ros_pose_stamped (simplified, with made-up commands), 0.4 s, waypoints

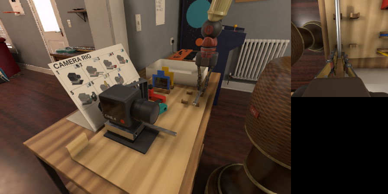R 379 -176 52, 0 0 -100, 94 -33 0, 13. Camera 542 529 394, 17 -85 -50, -98 -17 -6
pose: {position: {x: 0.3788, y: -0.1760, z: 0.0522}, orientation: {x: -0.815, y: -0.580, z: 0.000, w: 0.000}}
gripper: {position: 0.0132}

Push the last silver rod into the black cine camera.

pose: {position: {x: 0.4035, y: -0.0900, z: 0.1556}, orientation: {x: -0.857, y: -0.516, z: 0.002, w: 0.001}}
gripper: {position: 0.0063}
